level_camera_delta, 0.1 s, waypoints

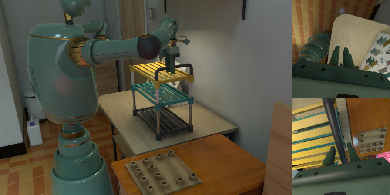R 102 356 1295, 2 100 -1, 39 -2 -92, 35. L -315 403 1875, 1 100 0, 92 -1 39, 14. Base. Camera 714, -2 35 94, 100 5 0

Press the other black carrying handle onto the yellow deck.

R501500499500500499500 L500500500500500500500 B500500500
